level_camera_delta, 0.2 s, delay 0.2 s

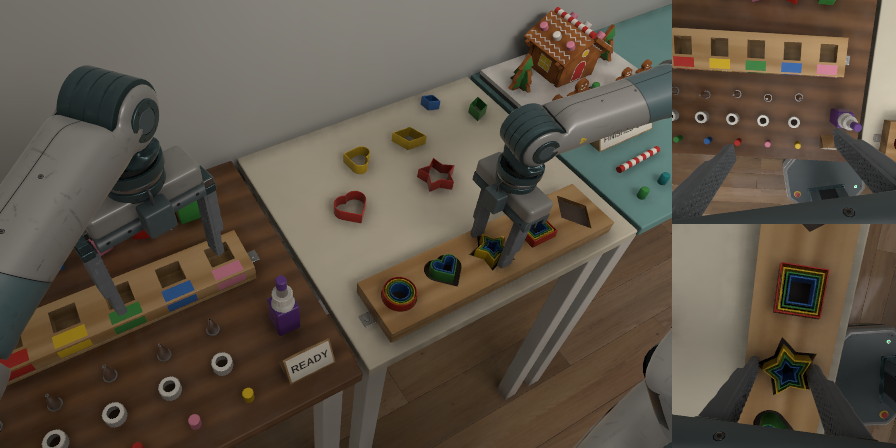R 289 822 624, 0 100 0, 49 0 -87, 65. L -200 612 417, 0 100 0, 76 0 65, 128. Base. Camera 865, 1 78 63, 100 -2 0

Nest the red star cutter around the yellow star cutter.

R490477530500505500500 L500500500500500500500 B500500500
